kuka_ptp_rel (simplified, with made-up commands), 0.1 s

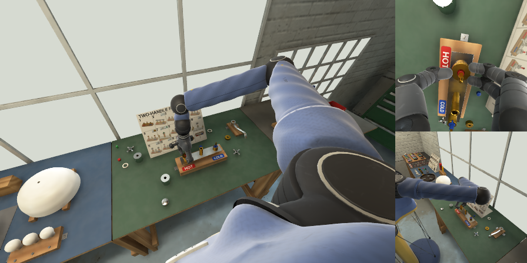R joints 83 53 -105 119 -74 -14 162, 601 -295 99, 0 0 -100, 99 -13 0, 31, tips 0 -29 159, 15 24 160, -15 24 160. Torso joints 879. Base. Camera 123 -55 847, 58 -40 -71, -57 -82 0

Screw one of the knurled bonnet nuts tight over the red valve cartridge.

GRIP(15.8)
SET_thumb({thumb_x 0.0, thumb_y -8.2, thumb_z 3.1})
SET_index({index_x 0.0, index_y 6.0, index_z 2.6})
SET_middle({middle_x 0.0, middle_y 5.8, middle_z 2.5})
